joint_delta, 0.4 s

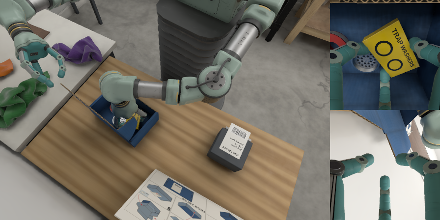R joints 71 41 -51 67 -77 76 67, 660 -172 277, 28 90 -32, -41 42 81, 40, tips 0 -28 146, 24 14 146, -24 14 146. L joints 76 7 -81 67 -142 111 141, 568 4 43, 0 0 -100, -47 88 0, 61, tips 0 48 146, 28 -17 145, -30 -17 145. Torso joints 323. Base. Camera 711 298 731, -33 -26 -90, -60 80 -1

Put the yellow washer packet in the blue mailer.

R500500500500500500499501t500500500i500500500m500500500 L476496498487491474504485t500485498i497510498m502508498 B500500500
